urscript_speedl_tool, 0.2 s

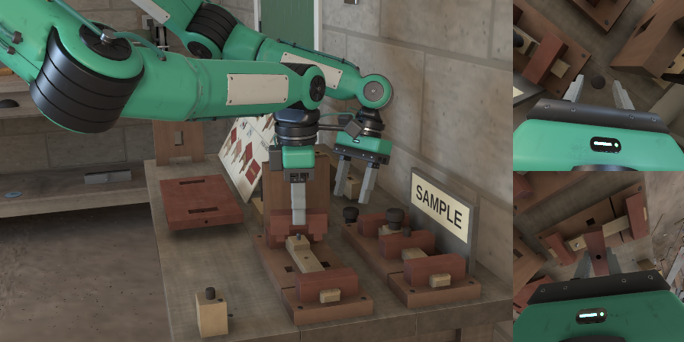R 56 371 942, 1 100 0, -1 0 -100, 29. L 178 427 1182, -25 94 -21, -65 0 76, 56. Base. Camera 495, -1 30 95, 100 4 0

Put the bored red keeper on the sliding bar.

speedl(in_tool([0.059, -0.022, 0.067, 0.03, 0.01, -0.83]), a=5) # right
rq_move(254) # right
speedl(in_tool([0.000, 0.000, 0.000, 0.00, 0.00, 0.00]), a=5) # left
rq_move(124) # left
set_base([0.000, 0.000, 0.00])
